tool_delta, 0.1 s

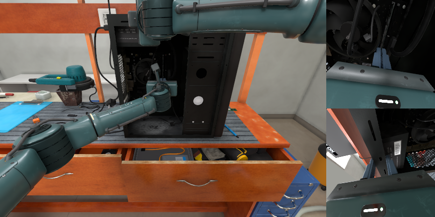R -63 -17 509, -28 -2 96, 0 100 2, 30. L -1 208 636, 3 4 100, 100 0 -3, 3. Base. Head 0 29. Camera 1361, 0 47 88, 100 0 0

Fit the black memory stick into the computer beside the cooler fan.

R498503498498499500471 L497497507501500500498 B500500500
